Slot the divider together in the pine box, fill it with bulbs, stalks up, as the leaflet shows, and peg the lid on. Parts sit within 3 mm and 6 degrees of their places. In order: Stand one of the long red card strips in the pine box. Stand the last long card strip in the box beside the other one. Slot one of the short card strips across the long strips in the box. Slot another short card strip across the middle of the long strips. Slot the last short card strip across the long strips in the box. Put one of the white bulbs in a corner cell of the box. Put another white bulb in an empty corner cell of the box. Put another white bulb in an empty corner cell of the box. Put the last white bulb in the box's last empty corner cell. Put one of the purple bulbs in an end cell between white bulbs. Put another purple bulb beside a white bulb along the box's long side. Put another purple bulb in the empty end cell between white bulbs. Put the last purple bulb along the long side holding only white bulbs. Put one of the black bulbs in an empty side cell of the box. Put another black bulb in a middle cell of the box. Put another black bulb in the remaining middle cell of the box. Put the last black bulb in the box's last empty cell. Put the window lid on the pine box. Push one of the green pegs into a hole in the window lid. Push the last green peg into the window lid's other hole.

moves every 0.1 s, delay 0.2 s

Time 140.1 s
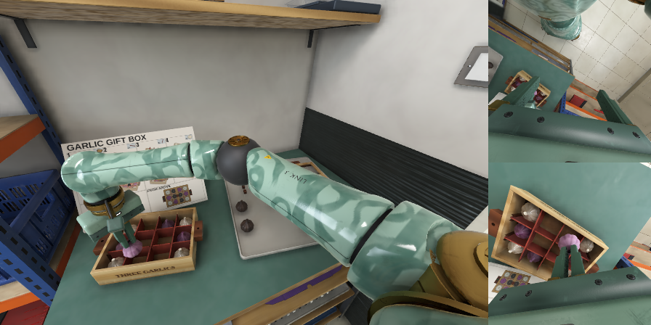C531 R424604322501600500443500418007e496544325 L433530244500600501424500435110e387501193 E460532

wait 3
R500506499
R500513500500501501500
R500522500
R500526500500500501500
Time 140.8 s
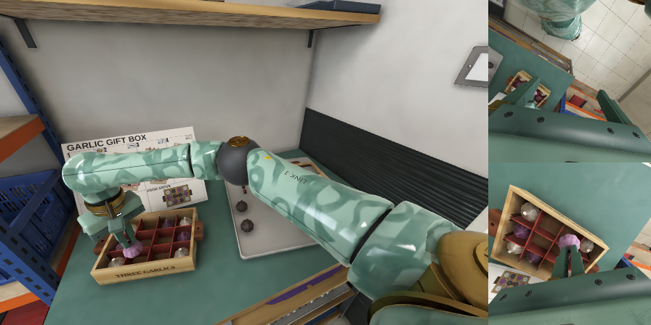C531 R424606322501600500443500418007e496546325 L433530244500600501424501435110e387501193 E460532

R500526499
R500520499
R500514500
R501510500
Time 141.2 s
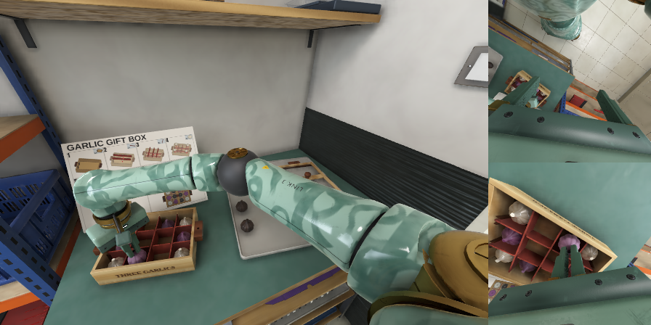C531 R423617322500600499443499418007e495552324 L433530244500600501424501435110e387501193 E460532

hold
hold
hold
R500500500500500500510
